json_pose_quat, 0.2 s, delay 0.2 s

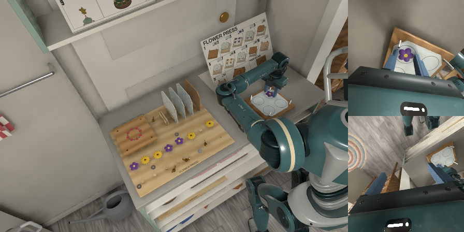R 286 -205 321, 0 0 -100, 0 100 0, 110. L 464 21 39, 0 0 -100, -86 -52 1, 42. Base. Camera -301 538 980, 62 0 -79, -15 -98 -12
{"right": {"position": [0.286, -0.205, 0.321], "rotation": [0.000, 0.000, -1.000, 0.000], "gripper": 0.110}, "left": {"position": [0.464, 0.021, 0.039], "rotation": [0.003, 0.871, -0.491, -0.001], "gripper": 0.042}, "base": [0.000, 0.000, 0.000]}

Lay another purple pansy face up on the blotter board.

{"left": {"position": [0.464, 0.021, 0.041], "rotation": [0.003, 0.871, -0.491, 0.000], "gripper": 0.054}}
